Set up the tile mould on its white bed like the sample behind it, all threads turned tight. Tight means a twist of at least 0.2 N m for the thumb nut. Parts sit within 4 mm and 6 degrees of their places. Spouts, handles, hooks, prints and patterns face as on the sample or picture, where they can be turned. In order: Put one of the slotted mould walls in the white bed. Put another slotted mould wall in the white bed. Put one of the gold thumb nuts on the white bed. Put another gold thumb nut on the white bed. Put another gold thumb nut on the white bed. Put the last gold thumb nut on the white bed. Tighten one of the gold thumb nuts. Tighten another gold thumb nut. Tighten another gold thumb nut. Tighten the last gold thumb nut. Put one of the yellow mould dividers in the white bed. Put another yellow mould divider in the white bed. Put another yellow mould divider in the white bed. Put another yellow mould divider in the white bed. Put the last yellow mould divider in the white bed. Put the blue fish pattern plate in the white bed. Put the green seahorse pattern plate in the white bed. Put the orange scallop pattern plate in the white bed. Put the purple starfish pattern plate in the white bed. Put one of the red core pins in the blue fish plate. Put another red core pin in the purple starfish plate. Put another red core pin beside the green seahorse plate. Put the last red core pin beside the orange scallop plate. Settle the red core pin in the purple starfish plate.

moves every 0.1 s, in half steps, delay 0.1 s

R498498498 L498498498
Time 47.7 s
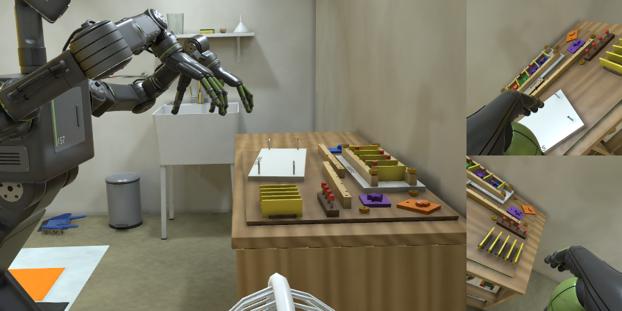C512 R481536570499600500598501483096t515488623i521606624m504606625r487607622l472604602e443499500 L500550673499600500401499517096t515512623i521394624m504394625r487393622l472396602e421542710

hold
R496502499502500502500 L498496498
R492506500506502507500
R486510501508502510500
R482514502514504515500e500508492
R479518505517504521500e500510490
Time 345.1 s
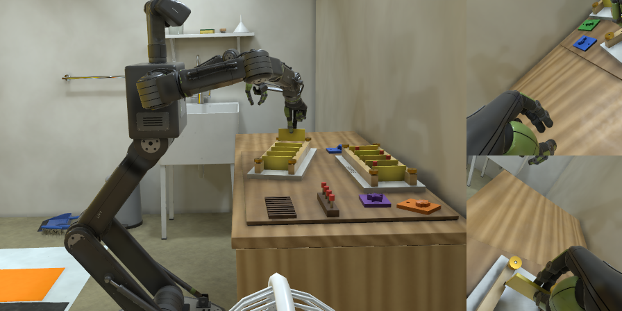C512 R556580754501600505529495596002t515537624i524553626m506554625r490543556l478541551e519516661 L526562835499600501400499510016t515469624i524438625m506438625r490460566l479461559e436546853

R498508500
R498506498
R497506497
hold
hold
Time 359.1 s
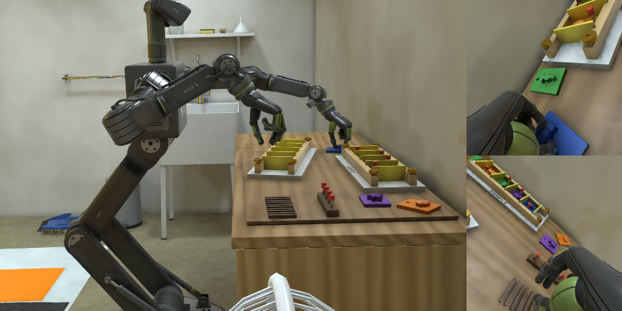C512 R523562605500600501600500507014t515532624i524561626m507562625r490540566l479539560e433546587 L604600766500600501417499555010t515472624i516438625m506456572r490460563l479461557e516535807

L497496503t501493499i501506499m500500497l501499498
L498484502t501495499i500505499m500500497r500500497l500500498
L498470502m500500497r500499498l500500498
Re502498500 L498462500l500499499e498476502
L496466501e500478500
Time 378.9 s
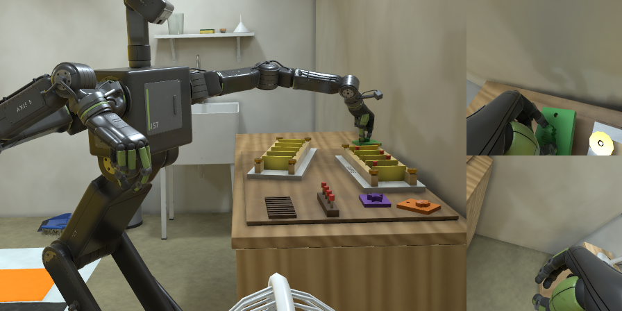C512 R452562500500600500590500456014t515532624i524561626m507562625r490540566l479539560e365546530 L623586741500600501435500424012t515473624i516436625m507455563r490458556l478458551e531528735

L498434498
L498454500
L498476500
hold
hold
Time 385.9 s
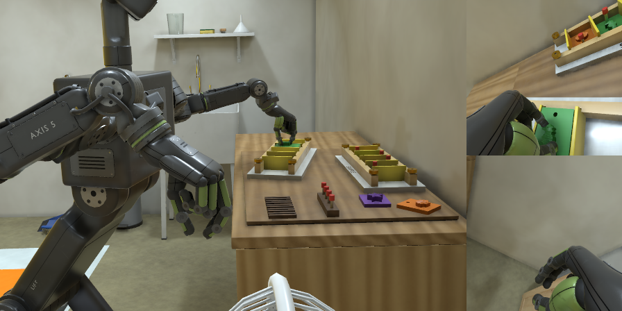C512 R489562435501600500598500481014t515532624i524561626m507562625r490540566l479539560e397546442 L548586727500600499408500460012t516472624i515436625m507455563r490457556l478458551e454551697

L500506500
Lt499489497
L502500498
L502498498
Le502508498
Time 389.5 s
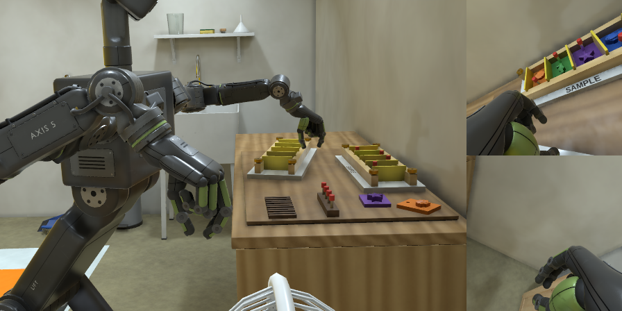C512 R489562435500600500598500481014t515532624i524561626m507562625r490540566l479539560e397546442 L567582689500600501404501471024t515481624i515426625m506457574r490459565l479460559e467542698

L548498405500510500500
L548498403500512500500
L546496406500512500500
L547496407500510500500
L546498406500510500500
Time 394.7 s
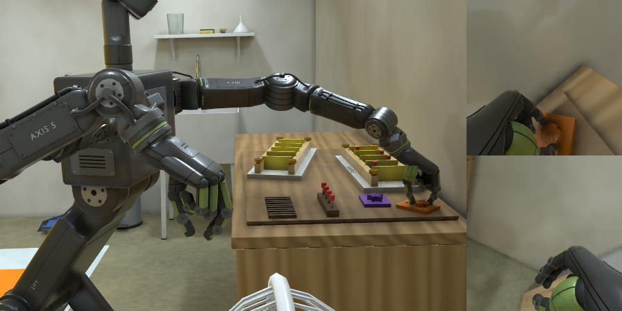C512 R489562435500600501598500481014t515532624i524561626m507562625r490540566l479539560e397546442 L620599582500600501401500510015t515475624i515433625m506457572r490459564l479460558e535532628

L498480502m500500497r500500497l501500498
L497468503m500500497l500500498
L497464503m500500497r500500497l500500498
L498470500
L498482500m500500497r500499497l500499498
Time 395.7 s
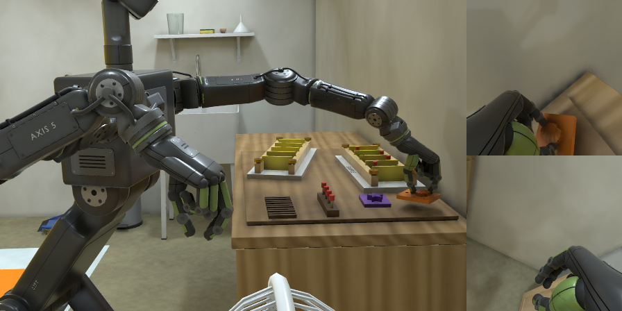C512 R489562435500600501598500481014t515532624i524561626m507562625r490540566l479539560e397546442 L620592582500600501401500510015t515474624i515433625m506456564r490458557l478459552e535528629

L494458512
L488438527500496500500e492462528
L478434550500494500500e485454551
L468454577500494500500e476464577
L462476597498492500500e471478591
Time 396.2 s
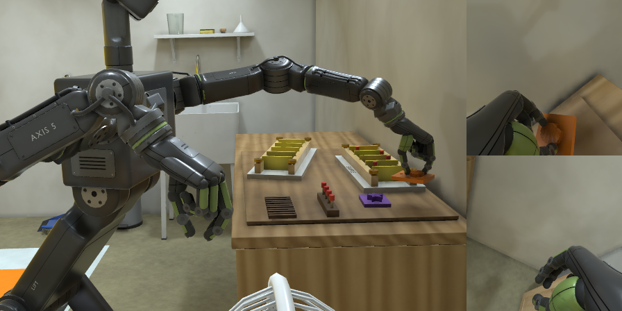C512 R489562435500600501598500481014t515532624i524561626m507562625r490540566l479539560e397546442 L617580589501600502400500507015t515474624i515433625m506455563r490458556l478458551e533521636

L460492603498492500500
L458498604500492502500
L458498604500492502500
L459498601500492500500
L459498601500492500500e449506573
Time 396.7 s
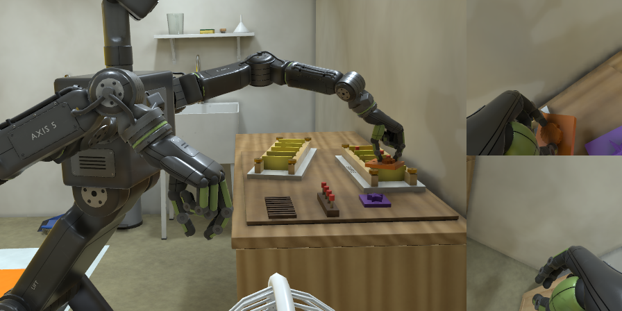C512 R489562435500600501598500481014t515532624i524561626m507562625r490540566l479539560e397546442 L607578617500600501400500499015t515474624i515433625m506455563r490458556l478458551e522518661

L457498602500490502500e444504568
L457498602500490500500e443512564
L459498601500492500500e440518561
L460498603500492502500e439520555
L459498601500490502500e439522549
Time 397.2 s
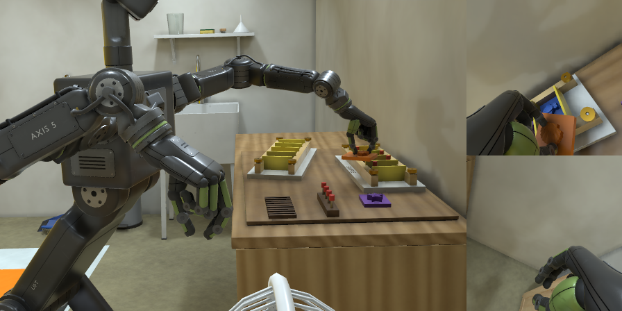C512 R489562435500600500598500481014t515532624i524561626m507562625r490540566l479539560e397546442 L596578645500600501400500490015t515474624i515433625m506455563r490458556l478458551e506521680

L459498601500490500500
L459498601500490500500
L457498600500490500500
L459496601500490500500
L459498601500490500500
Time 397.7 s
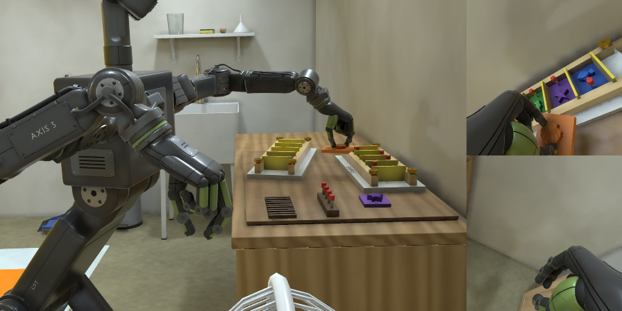C512 R489562435500600500598500481014t515532624i524561626m507562625r490540566l479539560e397546442 L585578673500600501402500481015t515474624i515433625m506455563r490458556l478458551e489529692

L459498599500490500500
L459498599502492502500
L459498601502492502500e457528510
L459498601500490500500e465528508
L461498599500490500500e468524505
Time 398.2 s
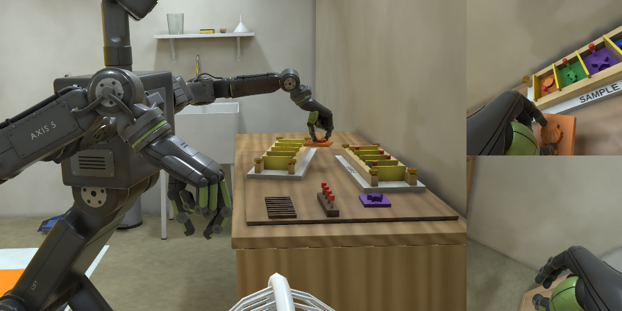C512 R489562435500600500598500481014t515532624i524561626m507562625r490540566l479539560e397546442 L574578701499600501404500472015t515474624i515433625m506455563r490458556l478458551e475536697

L461498599500492500500
L461498601500492500500
L459498601502492500500
L460498597502492500500
L461500593500494500500
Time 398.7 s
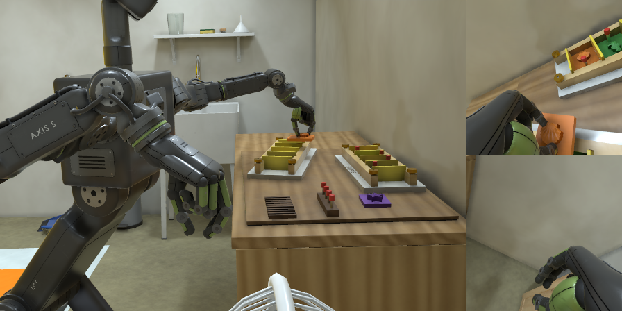C512 R489562435500600500598500481014t515532624i524561626m507562625r490540566l479539560e397546442 L562578729499600501406500465015t515474624i515433625m506455563r490458556l478458551e469541698

L467500583500494500500
L477504561
L486508536502498502500
L495504513
L500498502502498500500
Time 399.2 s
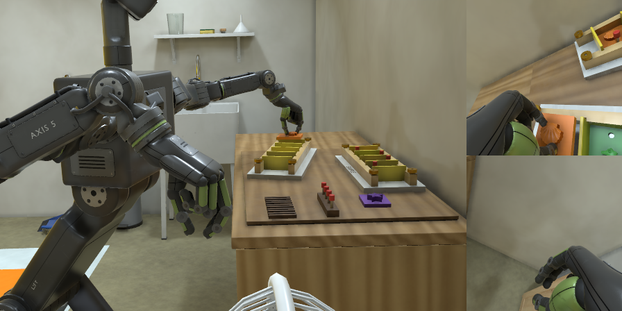C512 R489562436500600500598500481014t515532624i524561626m507562625r490540566l479539560e397546442 L555580746499600500408499461015t515474624i515433625m506455563r490458556l478458551e470540698

hold
hold
Lt500489497i502510498r499499500
hold
L499498496
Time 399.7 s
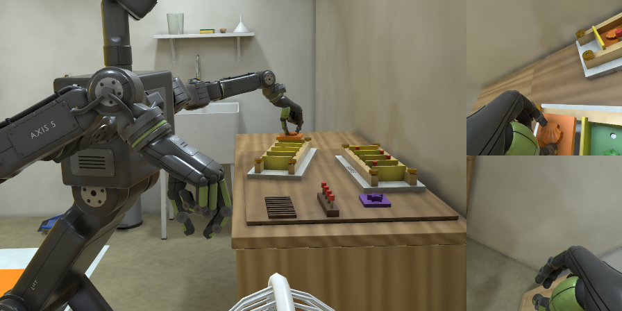C512 R489562436500600500598500481014t515532624i524561626m507562625r490540566l479539560e397546442 L556580746499600501408500461015t514474624i515433625m506455563r490457556l478458551e470540698

L501498494
L503496493
hold
hold
hold
L500506498502496500500e496512499
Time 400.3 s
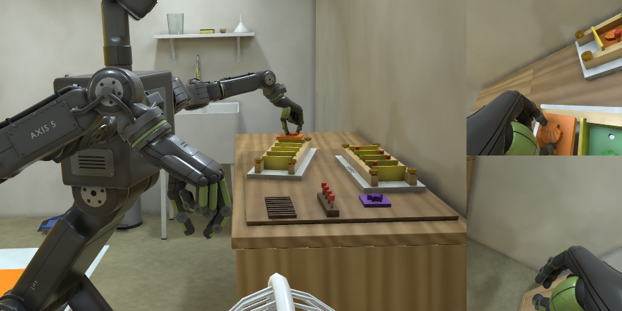C512 R489562436500600500598500481014t515532624i524561626m507562625r490540566l479539560e397546442 L556580745499600501408500461015t514473624i516432625m506455563r490457556l478458551e469540698

L497514497502494500500
L497512497502494500500
L498508498
L500506498500500500500
L502506498
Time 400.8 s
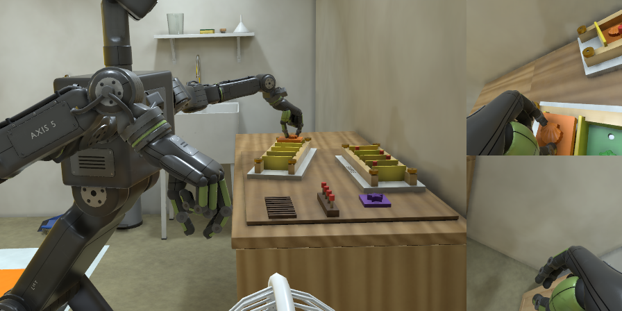C512 R489562436500600500598500481014t515532624i524561626m507562625r490540566l479539560e397546442 L556583745500600502410501457015t514473624i516432625m506455563r490457556l478458551e468542698

hold
hold
L500498498
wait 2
L500502498
L500508498
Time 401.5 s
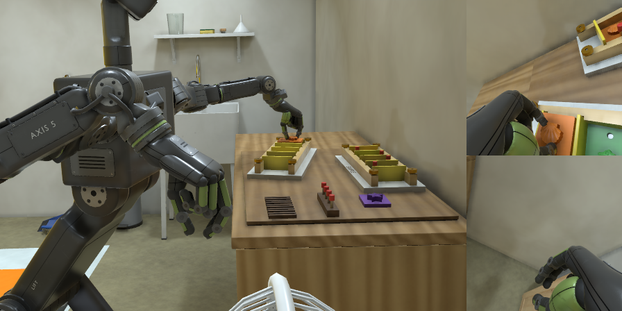C512 R489562436500600500598500481014t515532624i524561626m507562625r490540566l479539560e397546442 L556584745500600502409500458015t514473624i516432625m506455563r490457556l478458551e468542698

L500510500
L500508500t502490498
L500506498
L500506498
hold
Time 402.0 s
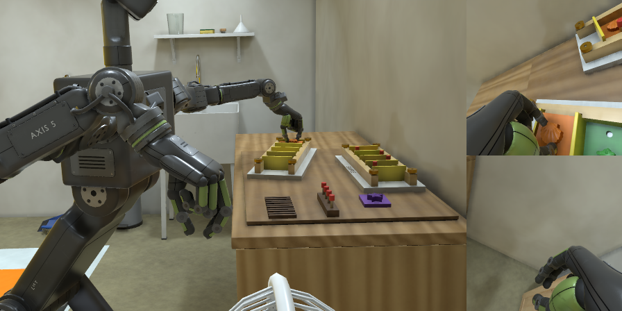C512 R489562436500600500598500481014t515532624i524561626m507562625r490540566l479539560e397546442 L556587746499600502409500458015t515474624i516433625m506455563r490457556l478458551e468542698

hold
hold
L502486498
L502480498
L500484498
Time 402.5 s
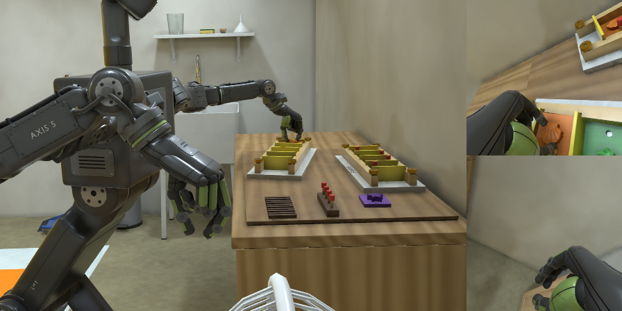C512 R489562436500600500598500481014t515532624i524561626m507562625r490540566l479539560e397546442 L556586746500600502409501458015t515474624i516433625m506455563r490457556l478458551e468542698

hold
hold
hold
L502500498498502502500
L503502497495504505500
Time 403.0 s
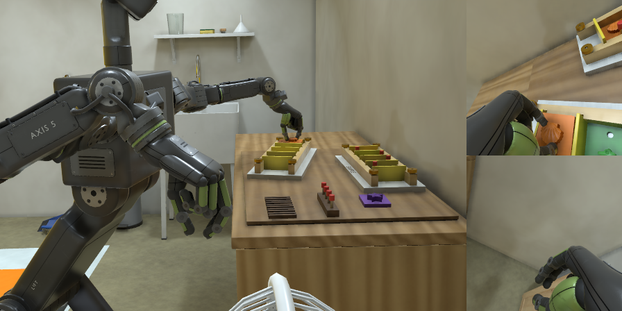C512 R489562436500600500598500481014t515532624i524561626m507562625r490540566l479539560e397546442 L556586746499600501409500458015t515474624i516433625m506455563r490457556l478458551e468542698

L504502499
L500504500
L500506498
L500506498
L500502498
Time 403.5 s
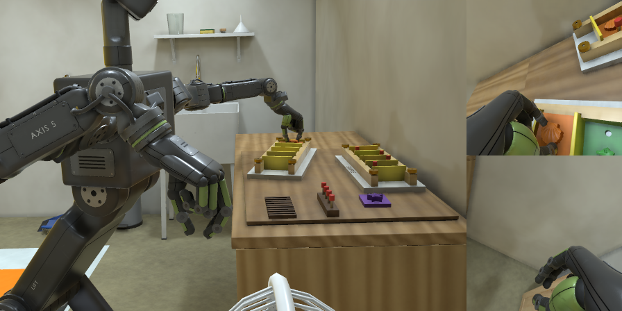C512 R489562436500600500598500481014t515532624i524561626m507562625r490540566l479539560e397546442 L556587746497600500409497459015t515474624i516433625m506455563r490457556l478458551e470541698

hold
hold
L500488498
L500482498
L500486498
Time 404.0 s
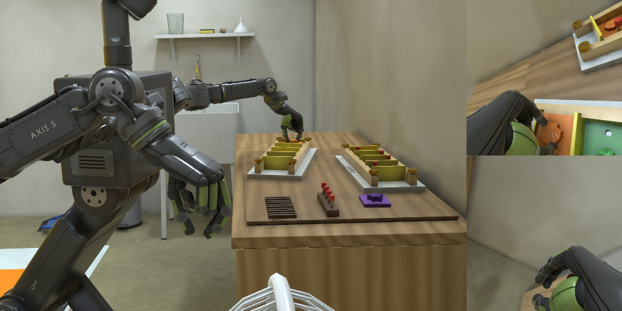C512 R489562436500600500598500481014t515532624i524561626m507562625r490540566l479539560e397546442 L556587746497600500409497459015t515474624i516433625m506455563r490457556l478458551e470541698

hold
hold
hold
L500496500498500498500
L500496500497502495500
L500500500
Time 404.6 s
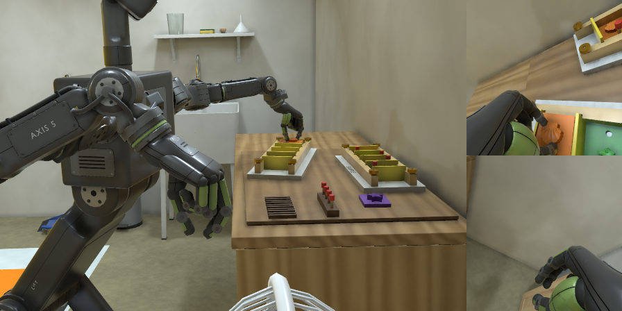C512 R489562436500600500598500481014t515532624i524561626m507562625r490540566l479539560e397546442 L556586746498600499409498459015t515474624i516433625m506455563r490457556l478458551e470540698

L498502500
L498502500
hold
hold
L499498496
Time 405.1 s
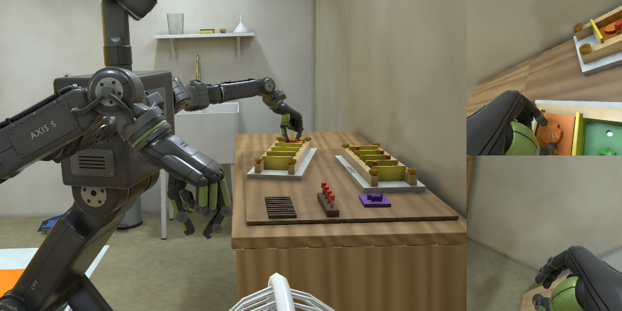C512 R489562436500600500598500481014t515532624i524561626m507562625r490540566l479539560e397546442 L556586746500600498408499460015t515474624i516433625m506455563r490457556l478458551e470541698

hold
L501498496
hold
L503498497
L502498500
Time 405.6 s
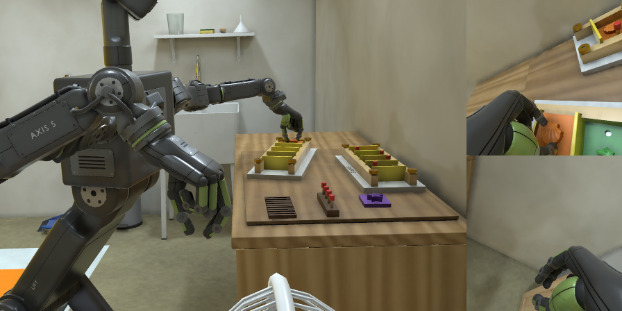C512 R489562436500600500598500481014t515532624i524561626m507562625r490540566l479539560e397546442 L556587746500600498408499460015t515474624i516433625m506455563r490457556l478458551e469541698

L500498502
hold
L500498498
L499500496
L499502496
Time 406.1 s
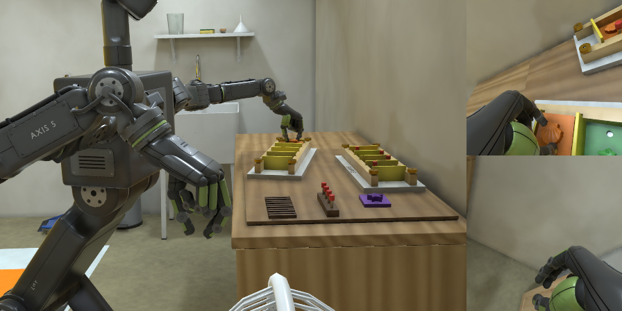C512 R489562436500600500598500481014t515532624i524561626m507562625r490540566l479539560e397546442 L556587746500600498408499460015t515474624i516433625m506455563r490457556l478458551e470541698

hold
hold
hold
L500508498502500500500
L502520498
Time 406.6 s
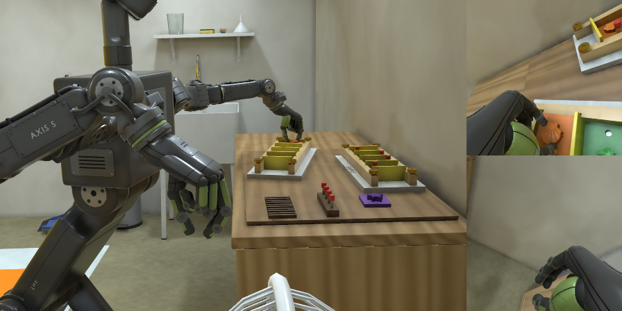C512 R489562436500600500598500481014t515532624i524561626m507562625r490540566l479539560e397546442 L556588746500600498408499460015t515474624i516433625m506455563r490457556l478458551e470541698

L502524498502500500500
L500520498
L500516498
L500512498t501492498i501508498
Lt500497500i500503500
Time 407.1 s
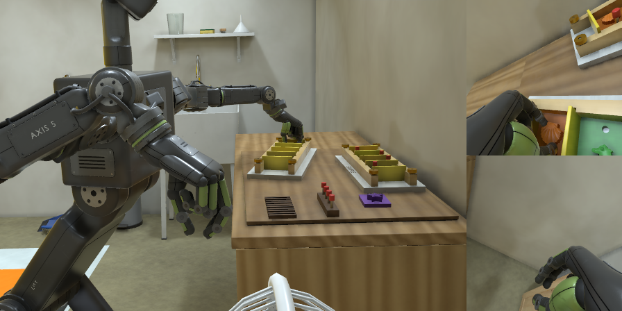C512 R489562436500600500598500481014t515532624i524561626m507562625r490540566l479539560e397546442 L556594746500600500408500460015t515474624i516433625m506455563r490457556l478458551e469542698

Lt500501500i500499500
Lt500503500i500497500
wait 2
L500500498
hold
L498500498
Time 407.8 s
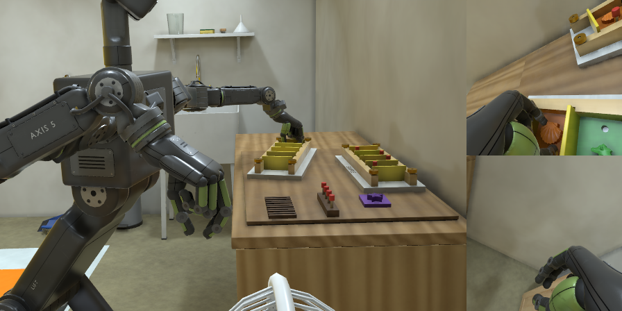C512 R489562435501600500598500481014t515532624i524561626m507562625r490540566l479539560e397546442 L556594746500600500408500460019t515477624i515430625m506455563r490457556l478458551e469542698

hold
hold
hold
L500482500
L502464498t500499500m500501512r500503510l501503509
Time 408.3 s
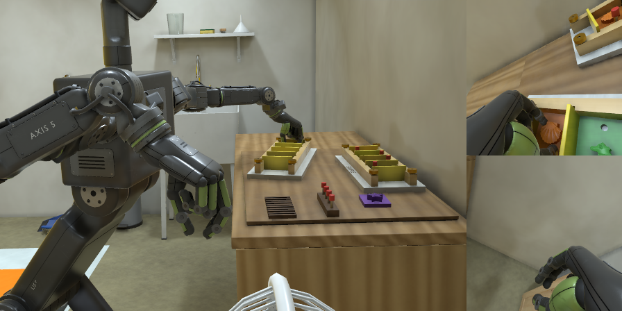C512 R489562435501600500598500481014t515532624i524561626m507562625r490540566l479539560e397546442 L555594746500600500408500460020t515477624i515430625m506455563r490457556l478458551e469542698

L504448491500498500500t500495499i500504499m500501511r500503509l501503508
L507444478500496500500t501491498i501508498m500500506r500501505l501501504
L514458446500492500500t500499500i500501500m500499503r500500503l500500502e486508501
L523478411500490502500t500497500i500503500m500499500r501500500l500499500e482514500
L528490395500488502500t499503501i499498501m500500502r500500502l500500502
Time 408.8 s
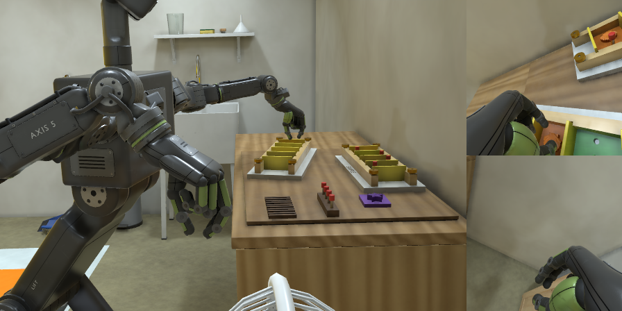C512 R489562436500600500598500481014t515532624i524561626m507562625r490540566l479539560e397546442 L558583737500600500410500456012t515472623i516433624m506456573r490460565l479461558e467542698

L529496393500486500500t499504501i499498501r500500501
L529498393500486500500t500504501
L529498393500486500500
L529498393498484500500
L529498393498482500500
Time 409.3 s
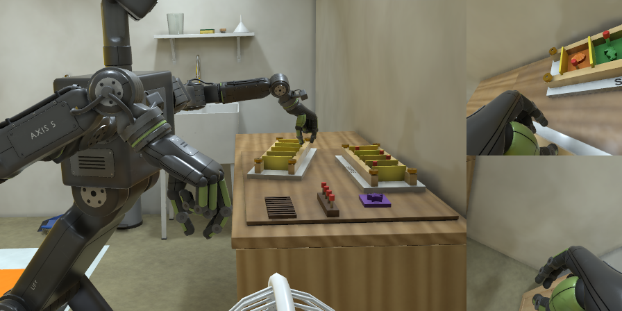C512 R489562435500600500598500481014t515532624i524561626m507562625r490540566l479539560e397546442 L566582706500600501418501443017t515476624i515431626m506456574r490460566l478461560e469539698

L527498393498482500500
L527500393500484500500
L527498393500484500500
L528498395498482500500
L530498395498482500500e581456461
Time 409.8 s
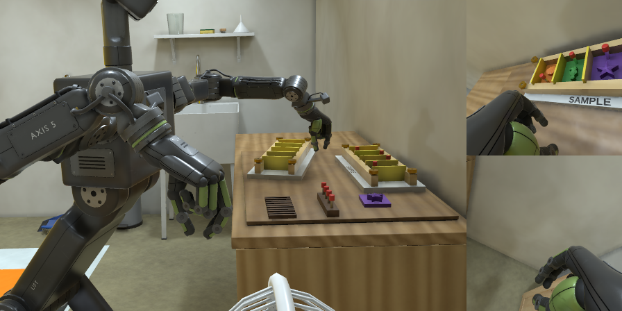C512 R489562435500600500598500481014t515532624i524561626m507562625r490540566l479539560e397546442 L574582677500600501428501431017t515476624i515431626m506456574r490460566l478461560e486531694

L529498393500482500500e586454454
L528494395500482500500
L526500396498482502500
L528498395498482500500
L528498395500482500500
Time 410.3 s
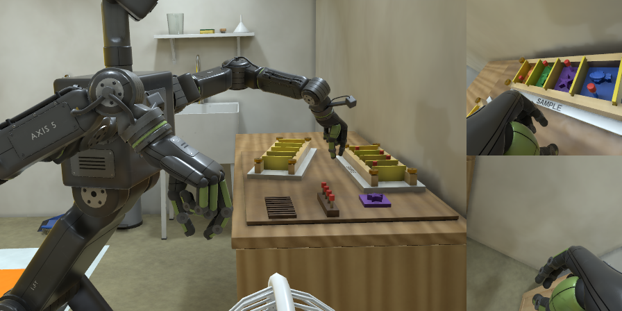C512 R489562435500600500598500481014t515532624i524561626m507562625r490540566l479539560e397546442 L581582651500600501439501421017t515476624i515431626m506456574r490460566l478461560e505522682

L528498395500484500500e573476414
L526498396500484500500
L526496396500484500500
L526498396500484500500
L526498398500486500500
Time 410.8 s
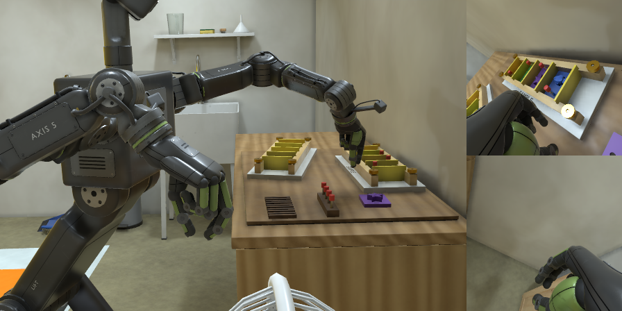C512 R489562435500600500598500481014t515532624i524561626m507562625r490540566l479539560e397546442 L590582618500600501454501411017t515476624i515431626m506456574r490460566l478461560e527518652

L527500400498488500500
L524506406498488500500e530512395
L520516418500490500500e519512401
L513524448500492498500e511516432
L505526478e509524465
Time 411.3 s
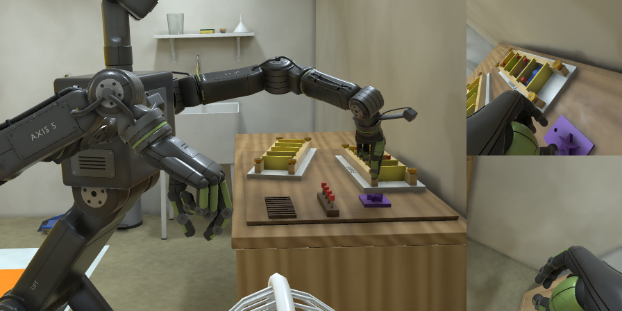C512 R489562435500600501598500481014t515532624i524561626m507562625r490540566l479539560e397546442 L595586595500600501463501407017t515476624i515431626m506456574r490460566l478461560e534522626

L502516498e504516489
hold
L498496502
L498496502500500500500
hold
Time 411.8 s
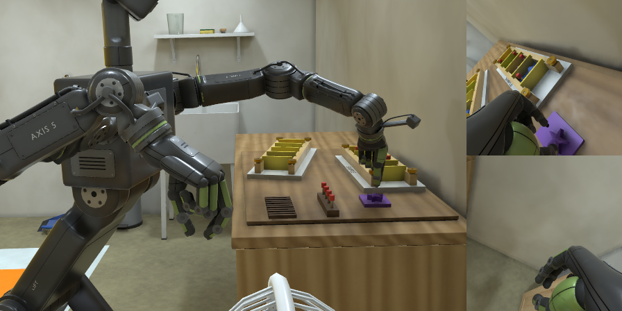C512 R489562435500600500598500481014t515532624i524561626m507562625r490540566l479539560e397546442 L596588594500600501464501407017t515476624i515431626m506456574r490460566l478461560e534524625

hold
hold
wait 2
L497498507
hold
hold
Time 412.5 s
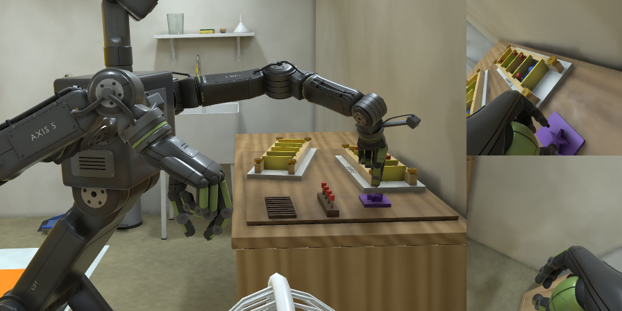C512 R489562435500600501598500481014t515532624i524561626m507562625r490540566l479539560e397546442 L596588594500600501464501407017t515476624i515431626m506456574r490460566l478461560e534524625

hold
L498514502
L498530500
L498534502
L498530502
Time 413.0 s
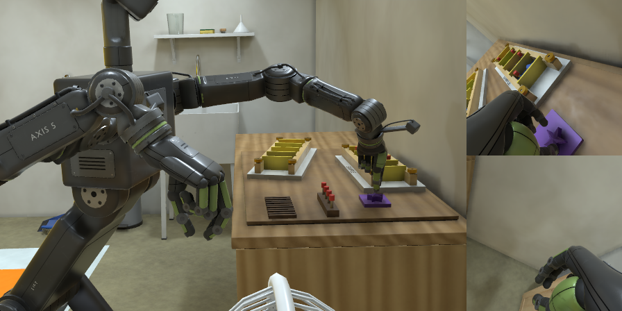C512 R489562435500600501598500481014t515532624i524561626m507562625r490540566l479539560e397546442 L596593594500600501464501407017t515476624i515431626m506456574r490460566l478461560e535525625

L498524502
L498518502t500494500i500506500
L498510502
L498504502t500494500i500506500
Lt500495500i501507500
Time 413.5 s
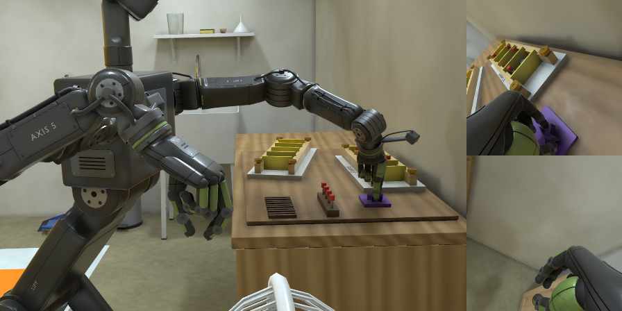C512 R489562435500600501598500481014t515532624i524561626m507562625r490540566l479539560e397546442 L596598594500600501464501407010t515471624i515436626m506456574r490460566l478461560e535529625

Lt500496500i501507500
Lt500498499i501504499
Lt500494498i501507497m500500499r500500499l500500499
Lt501489496i502510496m500500497r500500497l501500497
Lt501487496i501511496
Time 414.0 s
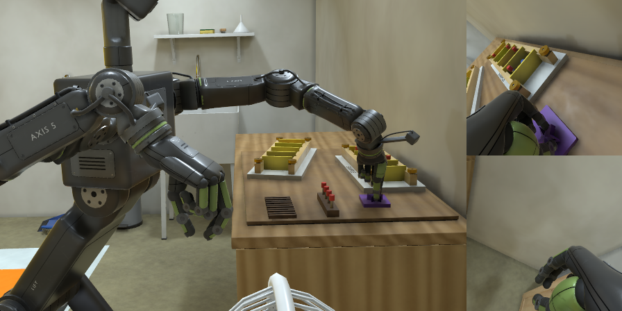C512 R489562435500600501598500481014t515532624i524561626m507562625r490540566l479539560e397546442 L596598594500600501464501407007t515470624i516439626m506456574r490460565l478461559e535529625

Lm500500497r500500497
L498496502m500500497r500500497l501500498
L498482502t501492498i501508498m500500497l501500498
L498470502t501495499i501505499m500500497r500500497l500500498
L498464502m500500497r500499498l500499498
